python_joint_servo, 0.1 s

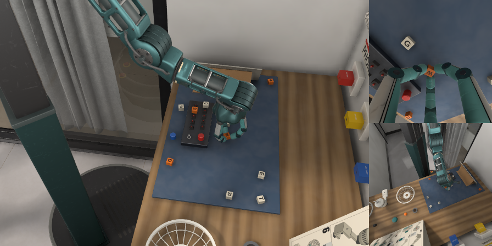R joints 52 29 49 32 -101 52, 375 -284 40, 2 -2 -100, -25 -97 1, 18, tips 0 -17 152, 15 8 152, -15 9 152. Torso joints 811. Base. Camera -122 -846 932, 34 57 -75, 85 -53 -1
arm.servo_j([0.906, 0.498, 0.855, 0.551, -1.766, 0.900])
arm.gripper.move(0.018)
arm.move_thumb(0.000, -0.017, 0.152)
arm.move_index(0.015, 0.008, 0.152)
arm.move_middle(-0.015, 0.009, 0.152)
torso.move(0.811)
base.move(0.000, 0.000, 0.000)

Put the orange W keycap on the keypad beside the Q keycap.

arm.servo_j([0.900, 0.332, 1.200, 0.535, -1.823, 0.834])
arm.gripper.move(0.002)
arm.move_thumb(0.000, -0.012, 0.150)
arm.move_index(0.006, 0.004, 0.148)
arm.move_middle(-0.007, 0.004, 0.148)
